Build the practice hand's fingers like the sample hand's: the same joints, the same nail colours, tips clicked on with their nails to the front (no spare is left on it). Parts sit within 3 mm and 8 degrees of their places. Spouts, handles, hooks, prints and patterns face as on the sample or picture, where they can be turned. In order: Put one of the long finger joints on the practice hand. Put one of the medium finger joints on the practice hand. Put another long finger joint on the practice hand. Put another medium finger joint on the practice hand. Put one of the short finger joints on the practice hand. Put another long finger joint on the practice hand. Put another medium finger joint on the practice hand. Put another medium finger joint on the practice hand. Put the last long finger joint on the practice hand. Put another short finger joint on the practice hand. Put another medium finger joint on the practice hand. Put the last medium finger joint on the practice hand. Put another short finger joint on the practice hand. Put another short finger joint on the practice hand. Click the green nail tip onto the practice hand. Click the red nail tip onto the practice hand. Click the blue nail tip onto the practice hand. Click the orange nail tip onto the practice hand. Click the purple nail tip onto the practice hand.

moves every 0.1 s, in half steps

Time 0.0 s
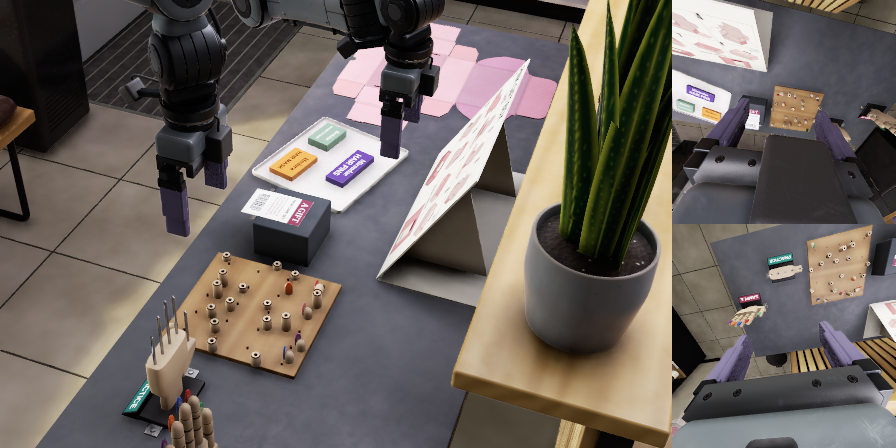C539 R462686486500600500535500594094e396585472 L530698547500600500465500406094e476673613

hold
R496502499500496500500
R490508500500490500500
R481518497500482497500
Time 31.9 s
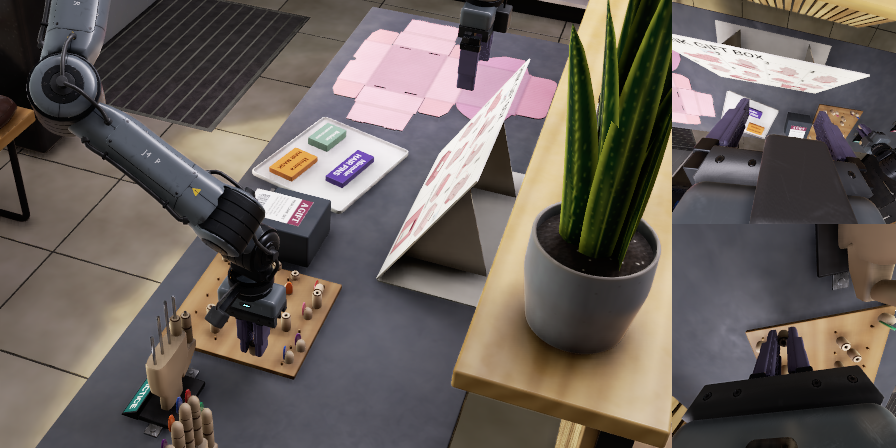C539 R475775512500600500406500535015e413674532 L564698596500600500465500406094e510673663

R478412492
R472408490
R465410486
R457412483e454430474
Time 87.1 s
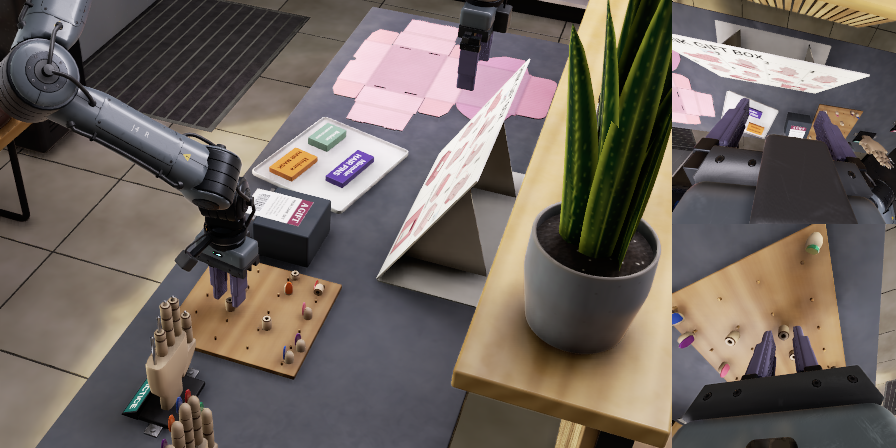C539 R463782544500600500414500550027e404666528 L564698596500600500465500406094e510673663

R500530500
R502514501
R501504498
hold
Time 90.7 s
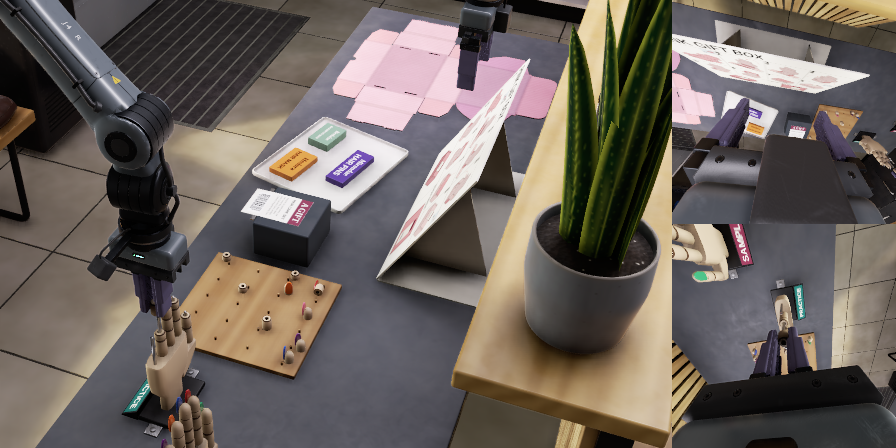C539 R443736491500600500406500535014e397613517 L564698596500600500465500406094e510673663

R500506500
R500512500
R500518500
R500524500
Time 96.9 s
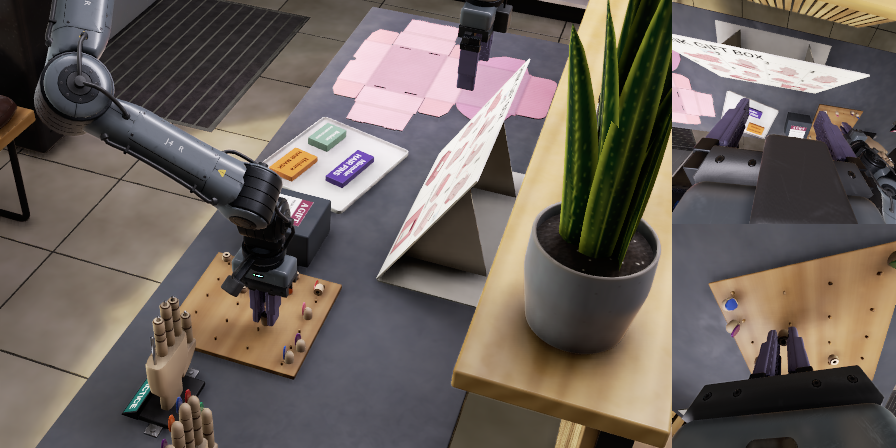C539 R479780532500600500406500534015e415673531 L564698596500600500465500406094e510673663

R476438470
R466428459
R462426455
R460426451
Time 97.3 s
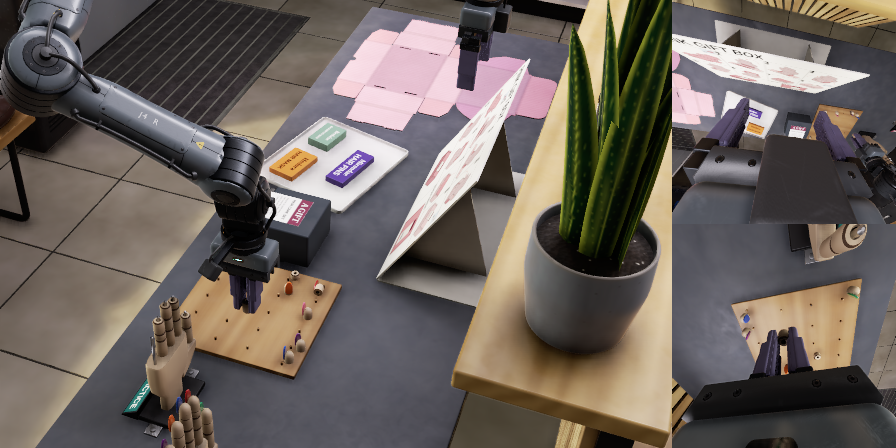C539 R472766524500600500406500534015e408660524 L564698596500600500465500406094e510673663

R458426447
R457426446
R457430446
R455432445
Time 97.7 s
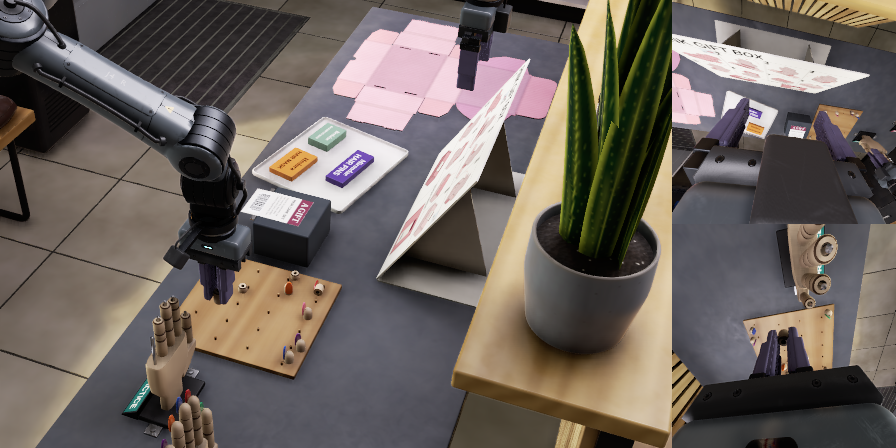C539 R461748511500600500406500534015e400641518 L564698596500600500465500406094e510673663

R452434442
R452438439
R450442438
R450454438
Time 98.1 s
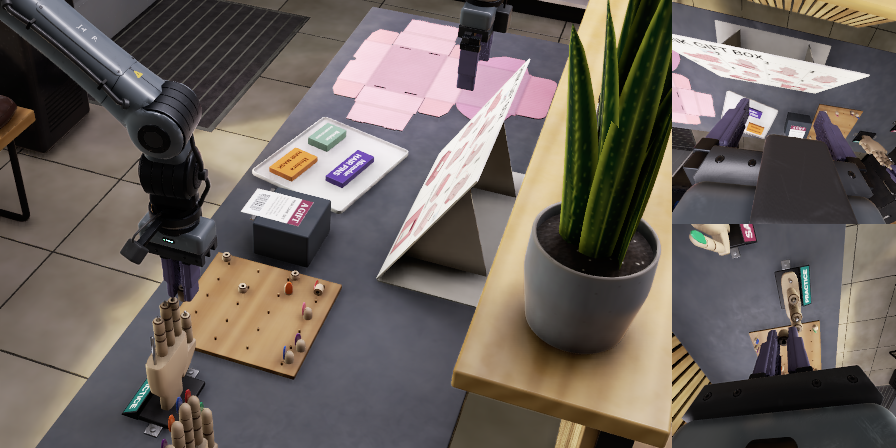C539 R452736499500600500406500534015e397619517 L564698596500600500465500406094e510673663

R450470438
R457498449
R468522460
R482536478
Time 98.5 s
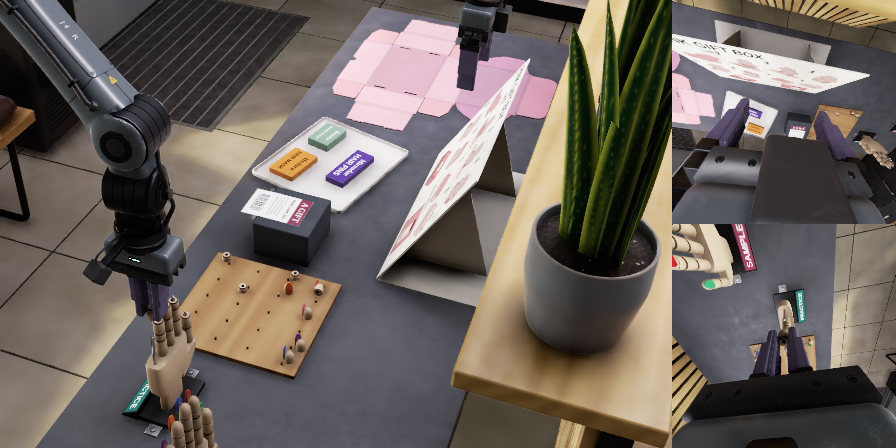C539 R442735487500600500406500534015e397613517 L564698596500600500465500406094e510673663

R491540490
R495530496
R498516499
hold
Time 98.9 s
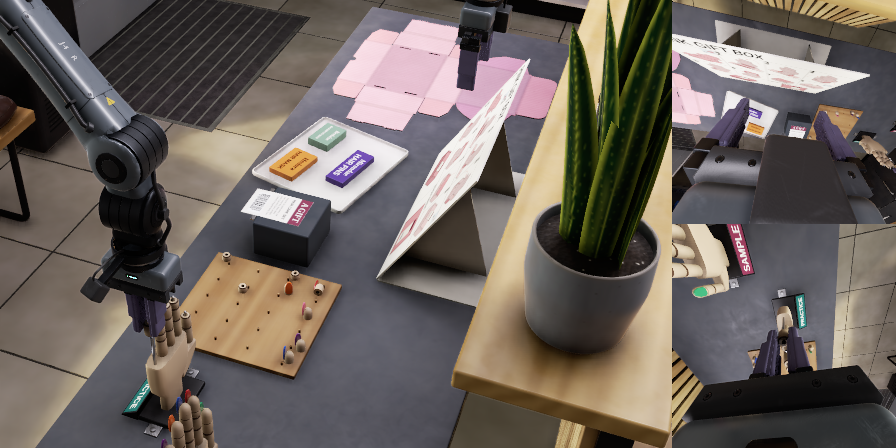C539 R441740486500600500406500534015e397619517 L564698596500600500465500406094e510673663

hold
hold
R500506500
R500512500
R500518500
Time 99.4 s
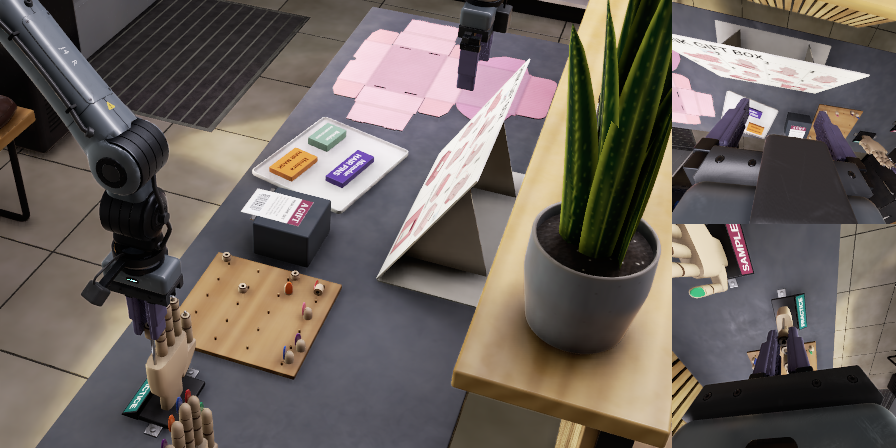C539 R441742486500600500406500534015e397621517 L564698596500600500465500406094e510673663

R501524498
R500540500
R500554500
R500552500
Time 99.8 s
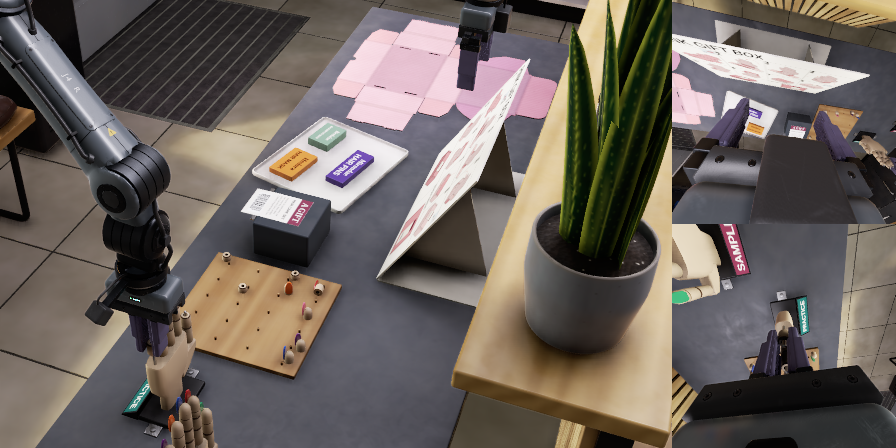C539 R441750486500600500406500534015e397630517 L564698596500600500465500406094e510673663

R500540500
R500524500
R500512500
hold
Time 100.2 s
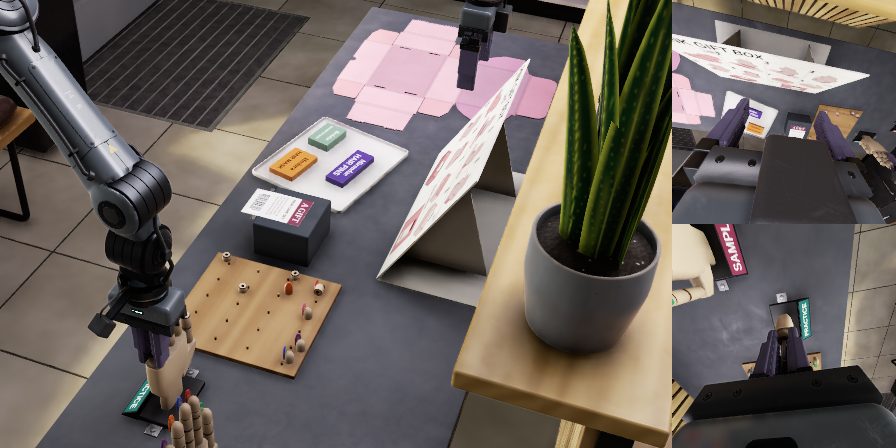C539 R441756486500600500406500534015e398636518 L564698596500600500465500406094e510673663

hold
R500502500500502500512
hold
hold
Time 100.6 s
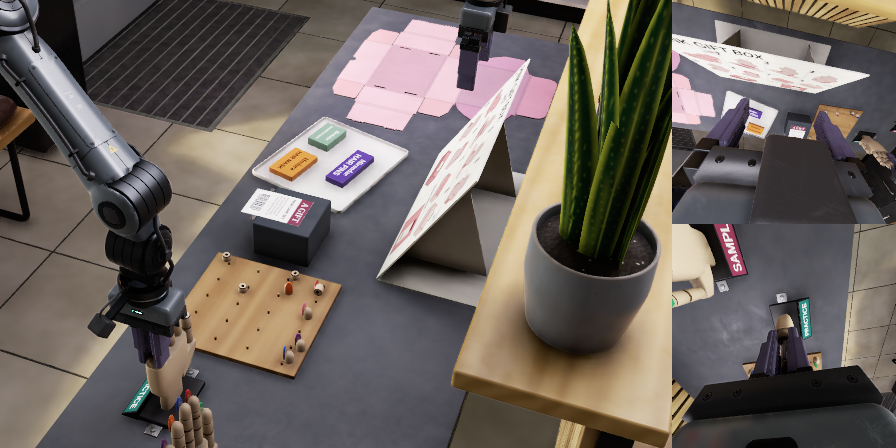C539 R441756486500600500406500535015e398636518 L564698596500600500465500406094e510673663

hold
hold
R500500500
R500498500
R500484500
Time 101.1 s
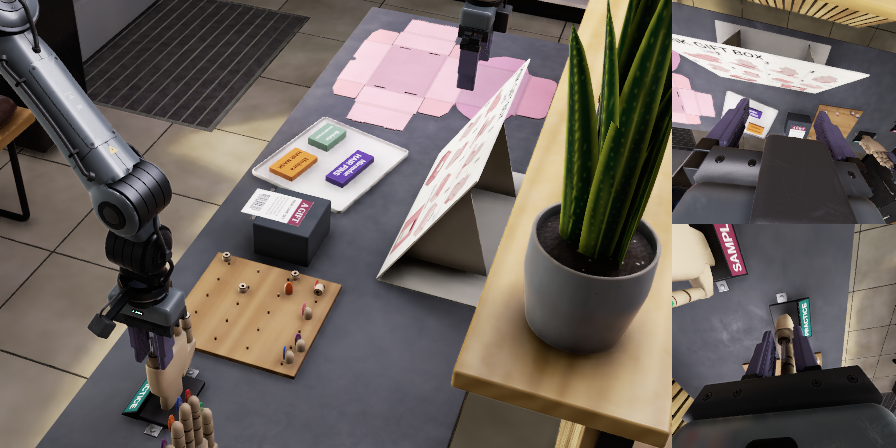C539 R441756486500600500406500535027e398636518 L564698596500600500465500406094e510673663

R500466500
R500440500
R500422503500502500500
R506418515500508500500
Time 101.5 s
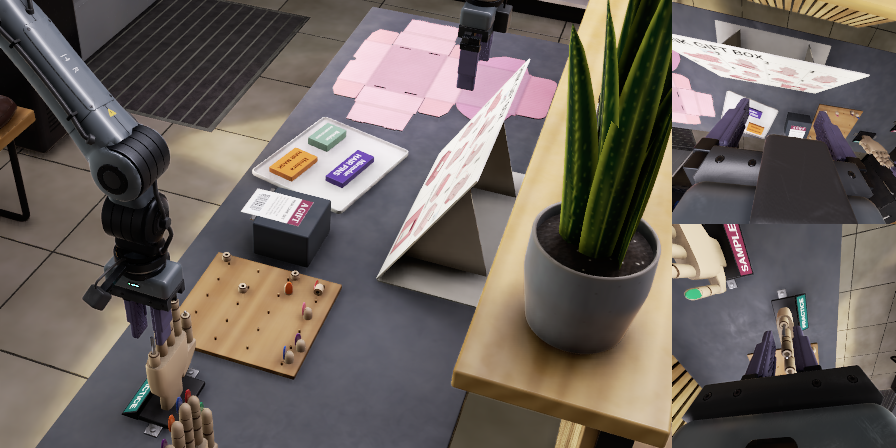C539 R442742487500600499407500537027e397623517 L564698596500600500465500406094e510673663

R511430530500512500500
R518456551501512498500
R525482567501512498500
R530508580502514501500
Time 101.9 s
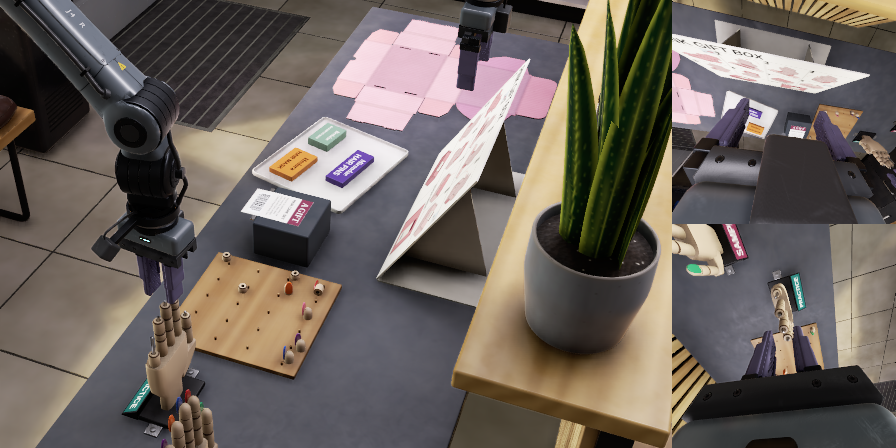C539 R446734499500600499411500545027e397611518 L563698596500600500465500406094e510673663

R534526588502516501500
R534540591500516500500
R532548586500516500500
R532552584500516500500
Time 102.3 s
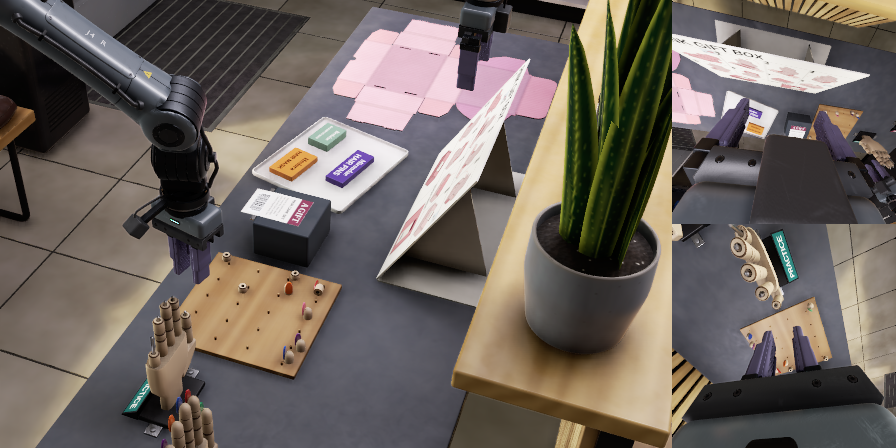C539 R454743519500600500417500556027e397623517 L564698596500600500465500406094e510673663

R532556581500516500500
R530560580500516500500
R530560580500516500500
R529562578500516500500
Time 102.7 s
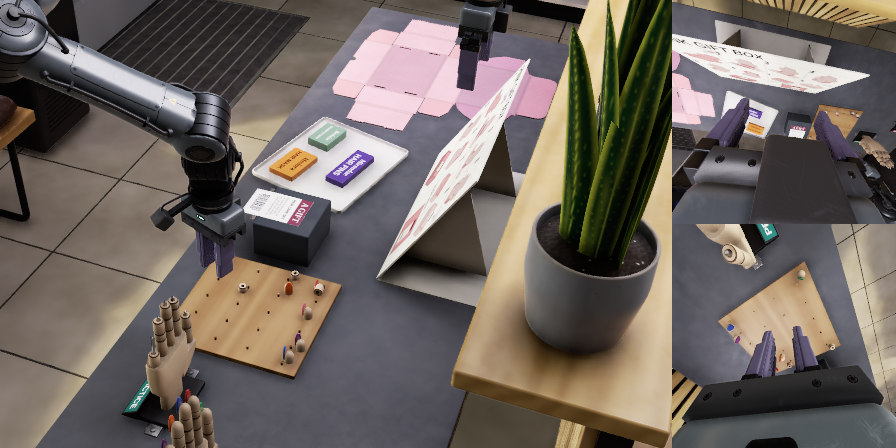C539 R460756536500600500425500566027e399645520 L564698596500600500465500406094e510673663

R527564574500516500500
R527564571500516500500
R526562566500516500500
R519552552500512500500
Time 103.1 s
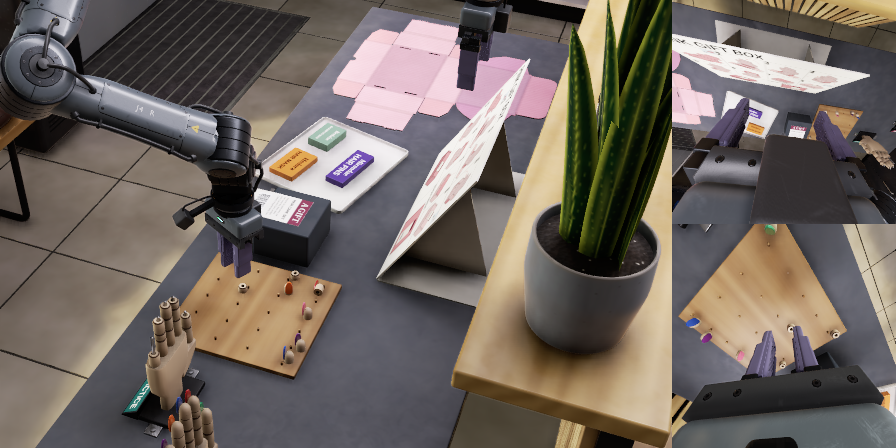C539 R466770552500600500434500575027e404664527 L564698596500600500465500406094e510673663

R512538536500508500500
R507522519
R505510507500502500500
R502504501
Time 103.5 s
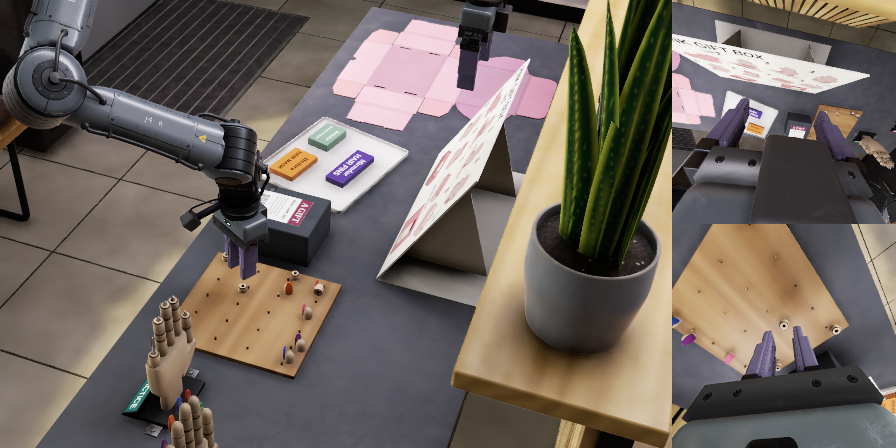C539 R468775555499600500436500577027e406670531 L564698596500600500465500406094e510673663

hold
hold
R500516500
R500534500
R499546502
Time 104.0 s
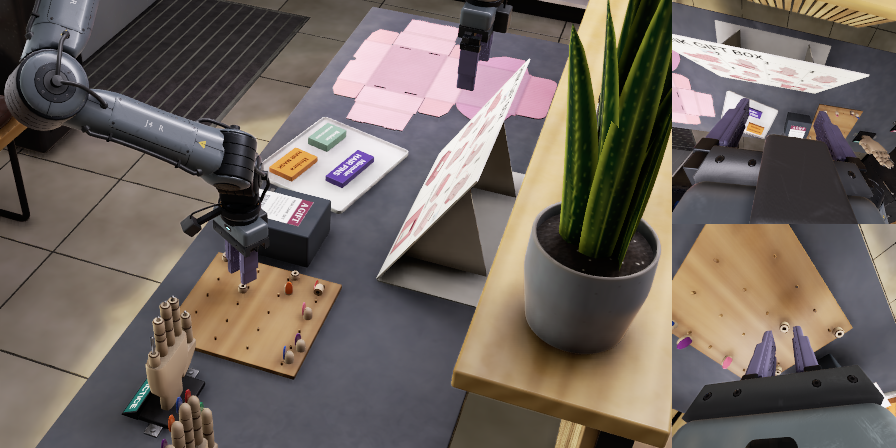C539 R468779555499600500436500577027e406672532 L564698596500600500465500406094e510673663

R500548500
R500534500
R500518500
hold
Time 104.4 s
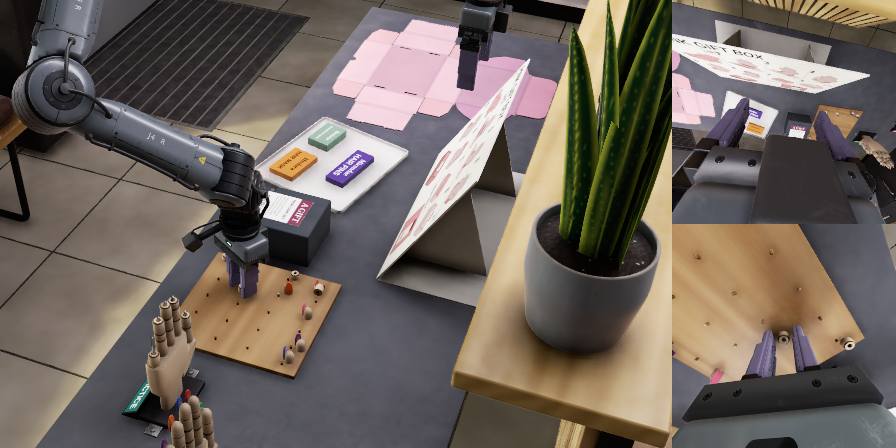C539 R467786556499600500436500577027e407676535 L564698596500600500465500406094e510673663

hold
R500500500500500497473
hold
R498500499500500500500
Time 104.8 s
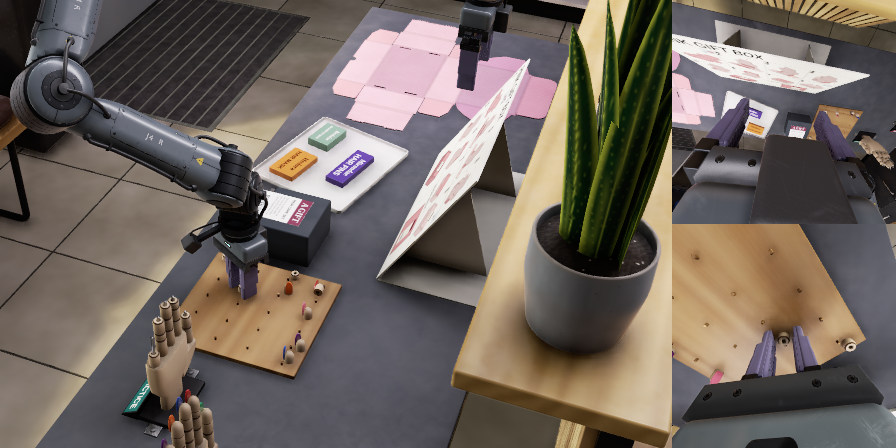C539 R467787556501600500436500577023e407676534 L564698596500600500465500406094e510673663

hold
hold
hold
R500496500
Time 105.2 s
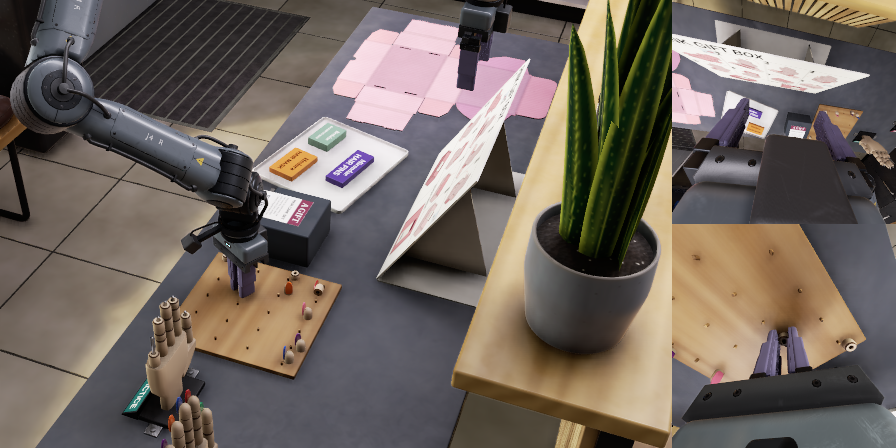C539 R467787555500600500436500577014e407676534 L564698596500600500465500406094e510673663

R500484500
R498466496500498500500
R493440486500492500500
R489420473500488500500
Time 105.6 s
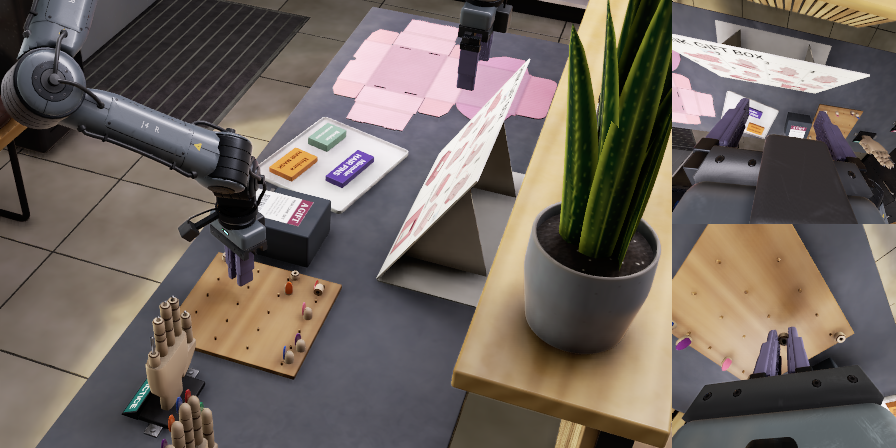C539 R467779554501600500434501575014e405671531 L564698596500600500465500406094e510673663

R483412455502486501500
R479416444502484501500
R477422434499484502500
R473428429499484502500
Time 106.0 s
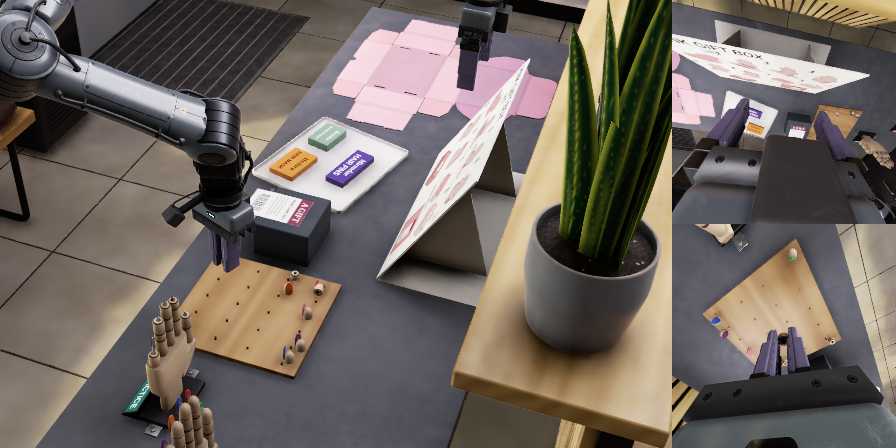C539 R463760542500600499426501567014e401654522 L564698596500600500465500406094e510673663

R472434425502484501500
R470438420503484500500
R470444418500484500500
R468448414500484500500
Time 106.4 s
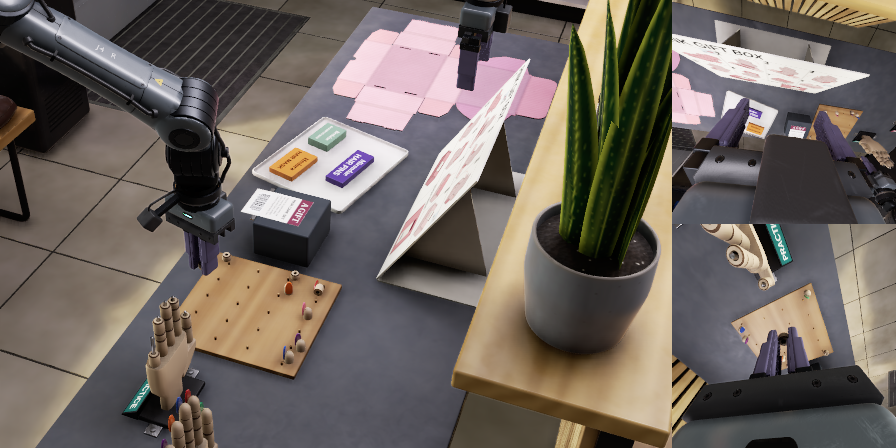C539 R455744522500600500417500556014e398632517 L563698596500600500465500406094e510673663

R466452412500484500500
R466458409500484500500
R466466407500484500500
R466476407500486500500
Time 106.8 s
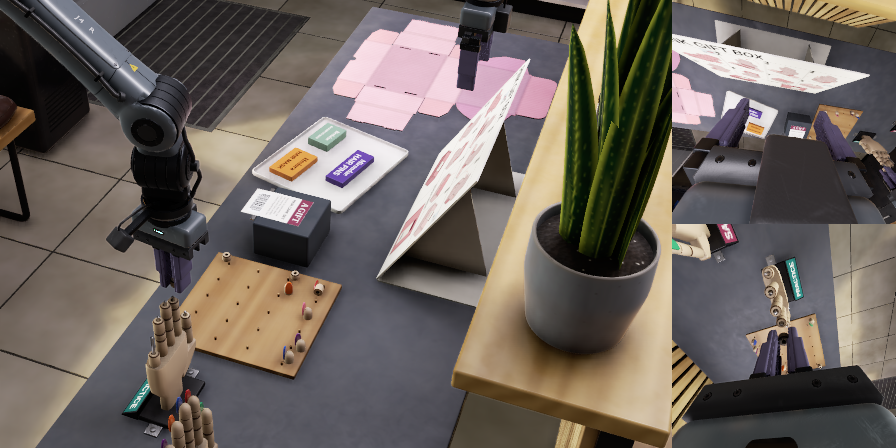C539 R447736502500600500411500545014e397614517 L564698596500600500465500406094e510673663

R466494412498486499500
R470510420498486499500
R478528445500490500500
R489538470500492500500
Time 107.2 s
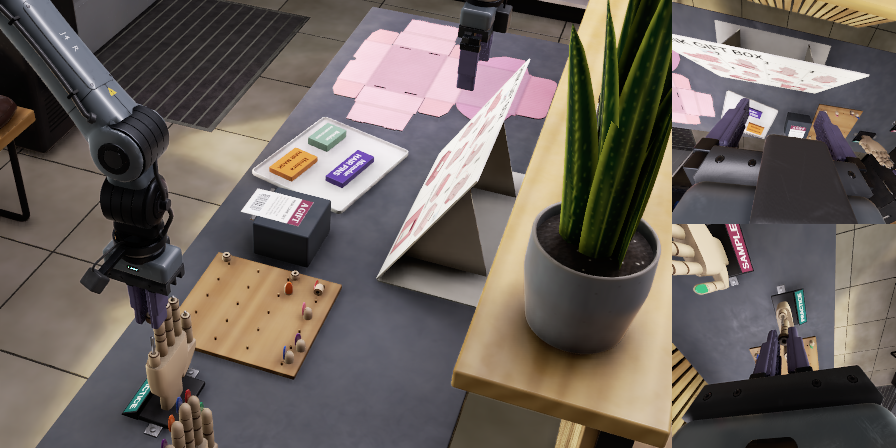C539 R442739487500600501407500537014e397616517 L564698596500600500465500406094e510673663

R496530486
R497516495499498502500
R498506499
hold
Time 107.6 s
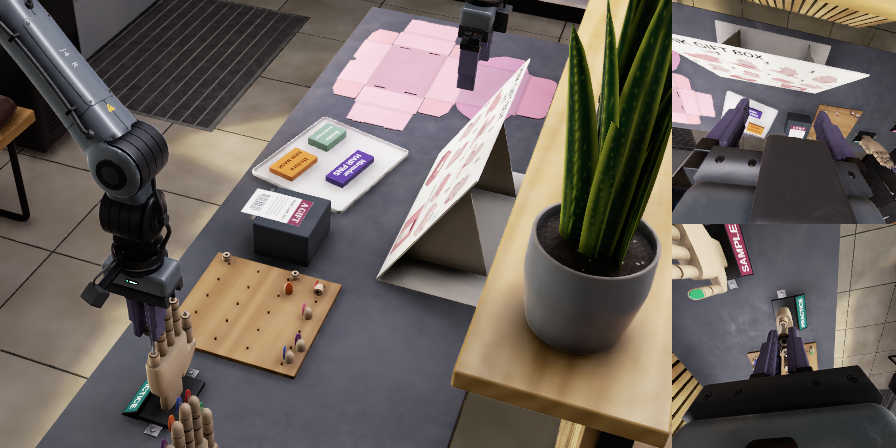C539 R441742486500600500406500535014e397621517 L564698596500600500465500406094e510673663

hold
R500506500
R501512498
R501520498
R500526500
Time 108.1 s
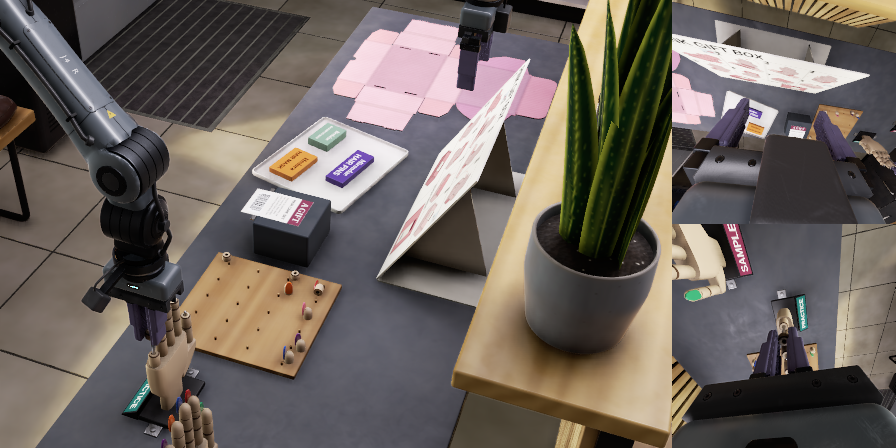C539 R441745486500600501406500535014e397624517 L564698596500600500465500406094e510673663

R498536499
R500538500
R500528500
R500514500
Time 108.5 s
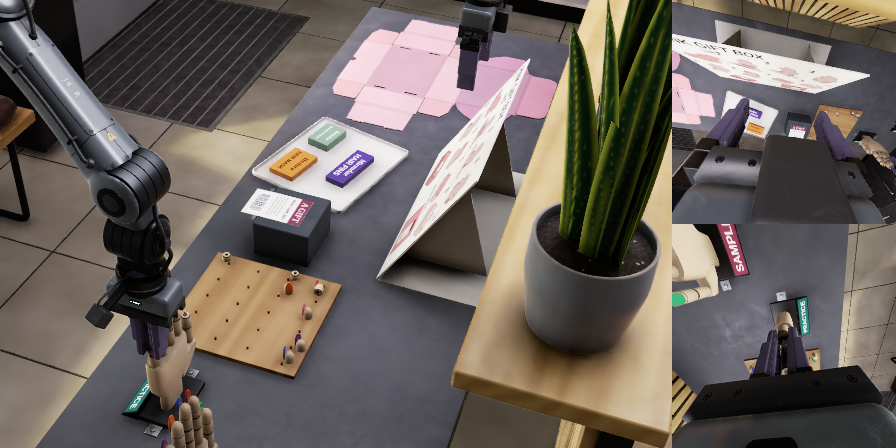C539 R441752486500600500406500535014e397632518 L564698596500600500465500406094e510673663

hold
hold
R500502500500500500513
hold
hold
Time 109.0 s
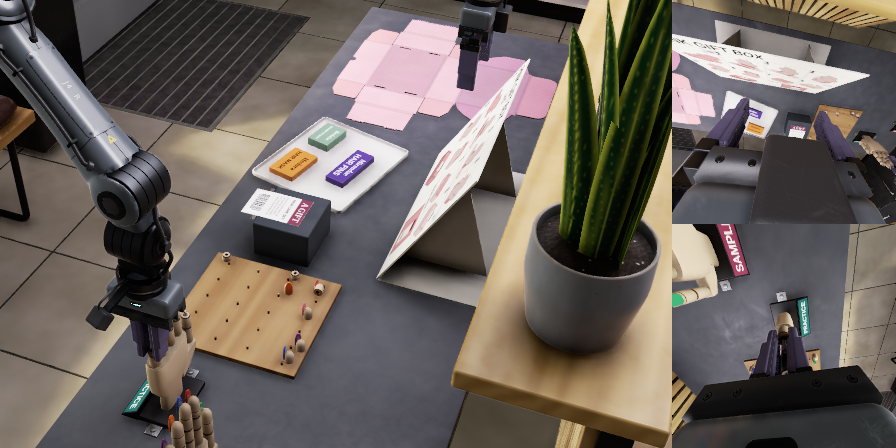C539 R441753486500600500406500535014e397633518 L564698596500600500465500406094e510673663

hold
hold
hold
R498496499
R498484499
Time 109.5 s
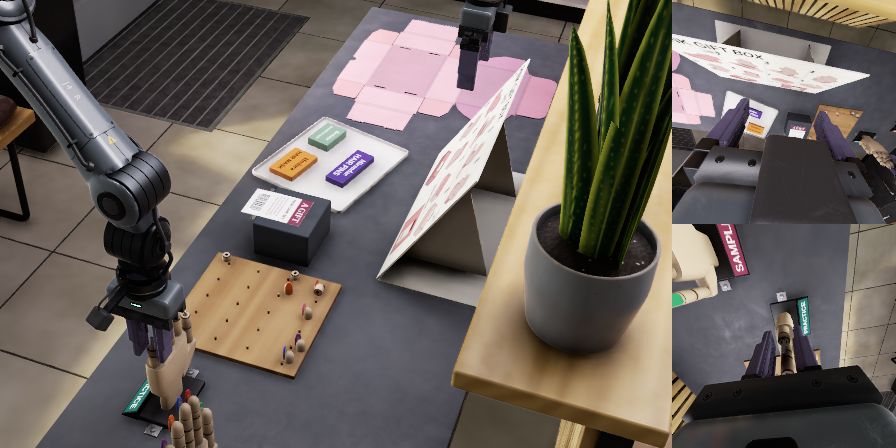C539 R441753486500600500406500535027e397632518 L564698596500600500465500406094e510673663

R500468500500498500500
R502444504500496500500
R502428510500494500500
R505432525500490500500
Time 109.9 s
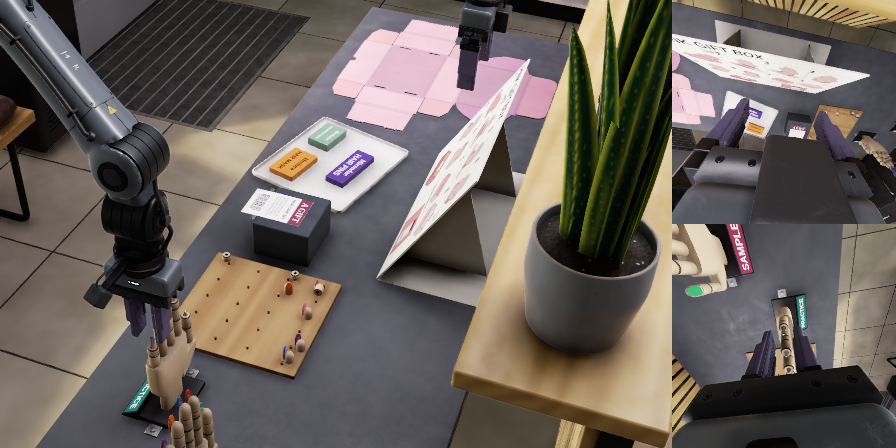C539 R441743486500600500406500533027e397620517 L564698596500600500465500406094e510673663

R509444549500486500500
R512468573501484498500
R517492587501482498500
R519512593500482500500
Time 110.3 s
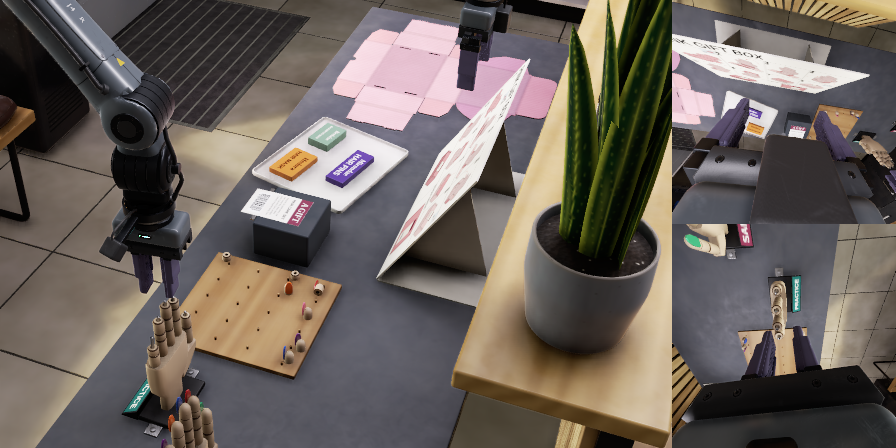C539 R444734502500600500402500521027e398607518 L564698596500600500465500406094e510673663

R519524596500482500500
R519534596502482501500
R519540593502480501500
R517544592500480500500
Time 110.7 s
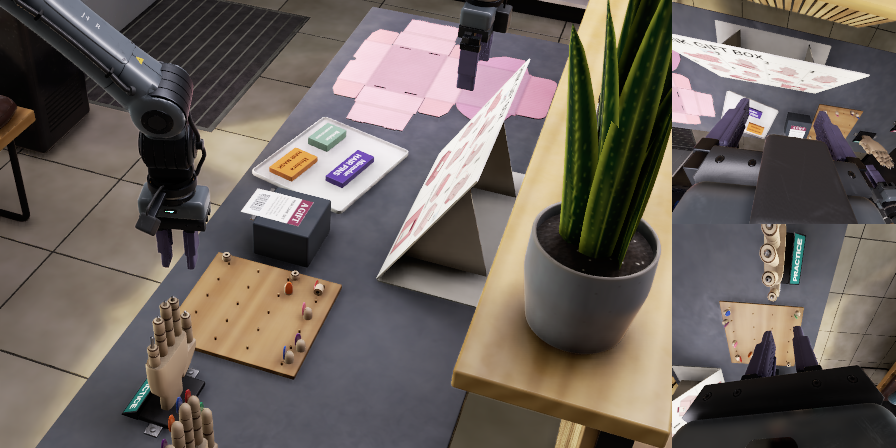C539 R448741523500600500400500506027e397617517 L564698596500600500465500406094e510673663

R517544589500482500500
R517548589500482500500
R518550588500482500500
R517552587500482500500
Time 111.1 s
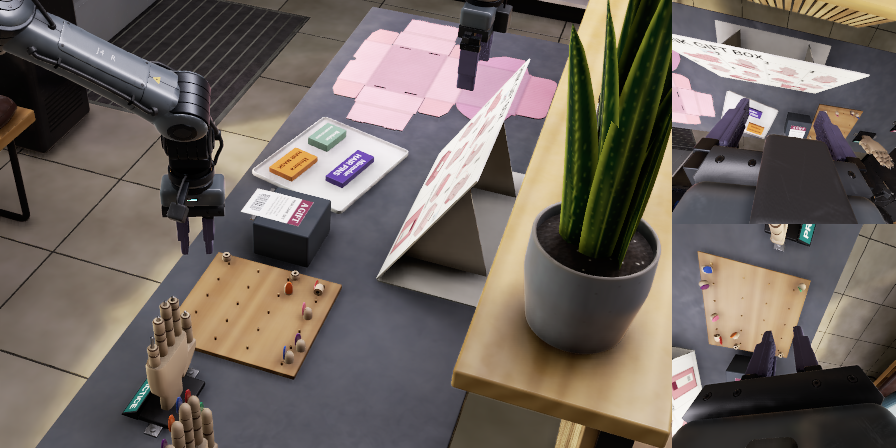C539 R452751543500600500400500492027e397638519 L564698596500600500465500406094e510673663

R518554585500482500500
R515556585500480500500e514592530
R516556584500480500500
R517556579500482500500
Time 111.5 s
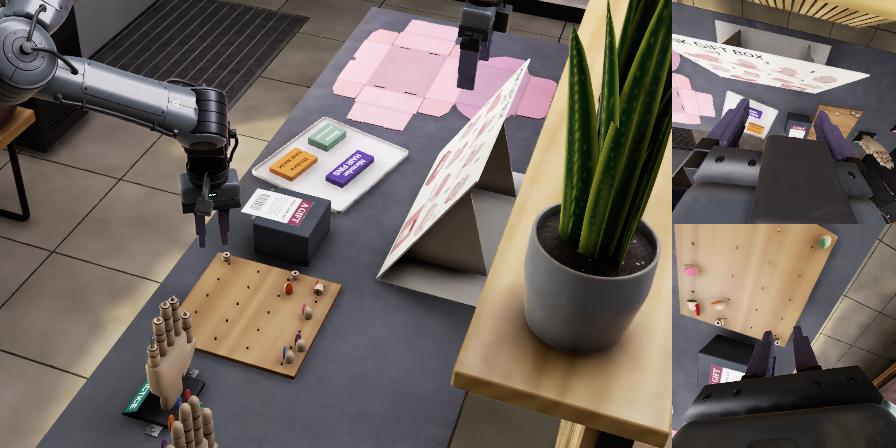C539 R456764561500600500403500477027e399659526 L564698596500600500465500406094e510672663

R514554574500484500500
R510544560500488500500
R508532540501490498500
R503520521
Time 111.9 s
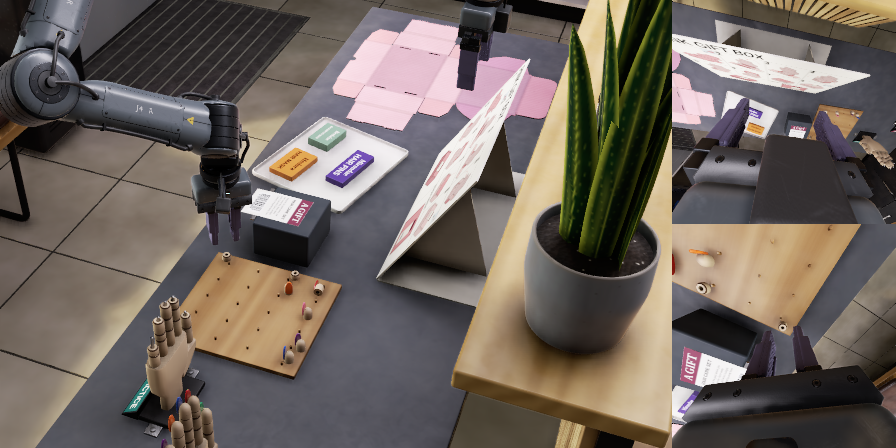C539 R459774575500600500405500467027e402672533 L564698596500600500465500406094e510672663

R501510508500498500500
R500504503
hold
hold
hold
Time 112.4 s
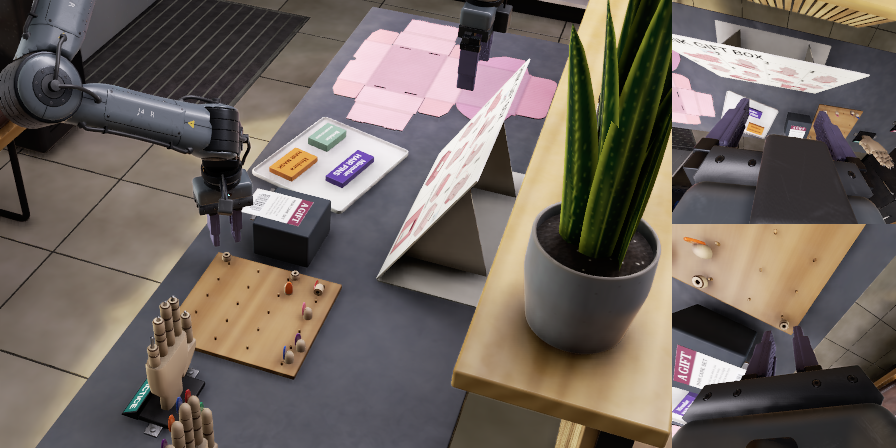C539 R459775576500600500406500467027e403673534 L564698596500600500465500406094e510673663

hold
R500516500
R500534500
R499546502
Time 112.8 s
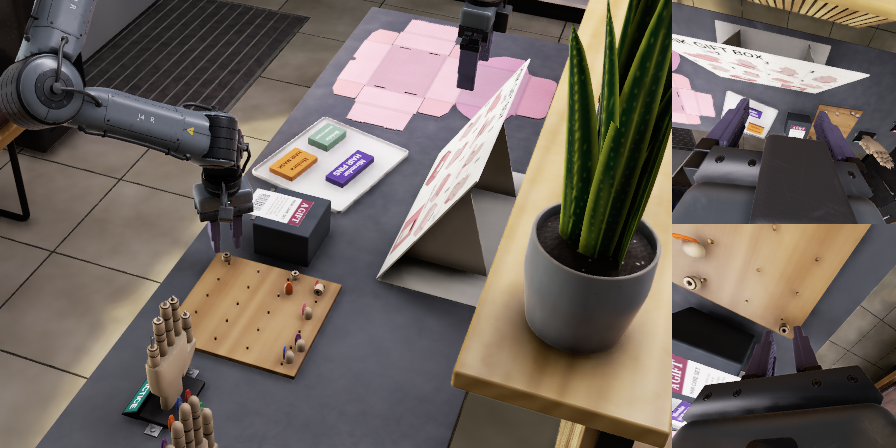C539 R459780576500600500406500467027e403675535 L564698596500600500465500406094e510673663

R500548500
R500534500
R502516501
R500506500
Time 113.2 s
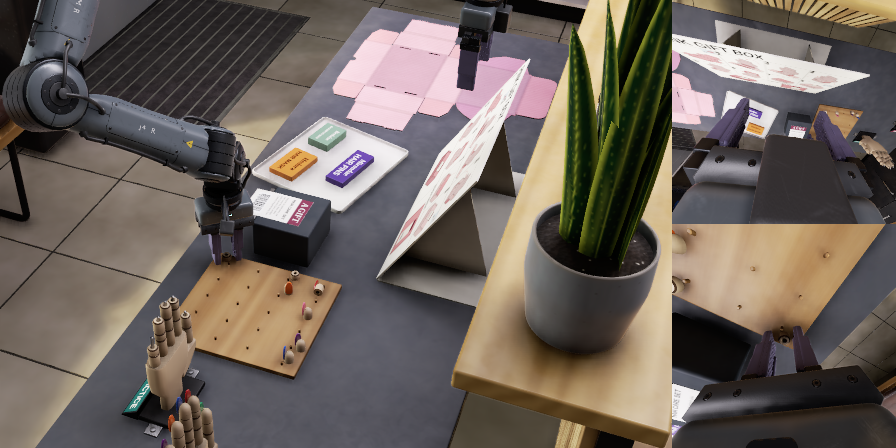C539 R459786576500600500406500467027e404678537 L564698596500600500465500406094e510672663

hold
hold
R500500500500500500473
hold
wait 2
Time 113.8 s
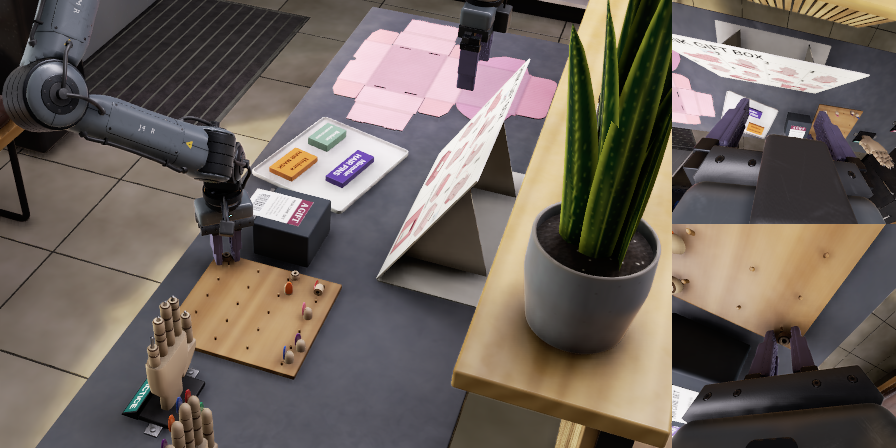C539 R459787576500600500406500467016e404678537 L564698596500600500465500406094e510673663

hold
hold
R500496500
R500484497
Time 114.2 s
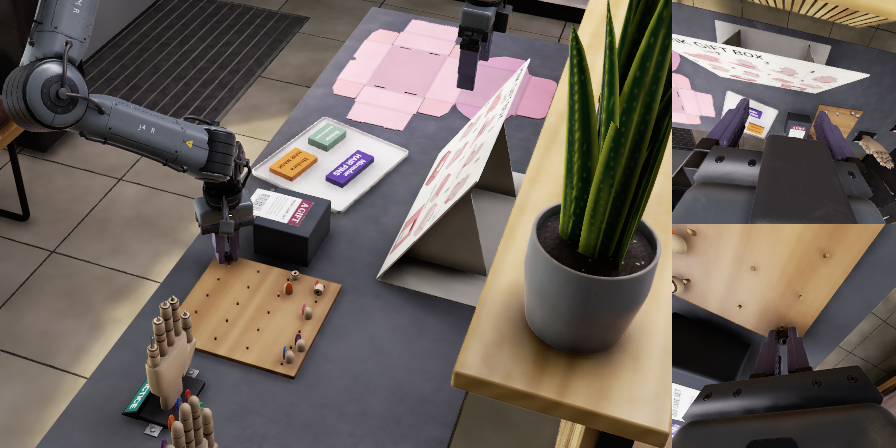C539 R459786576500600500406500467014e404678537 L564698596500600500465500406094e510673663

R499470492500502500500
R493452471500508500500
R490436450500514500500
R485430430500518500500
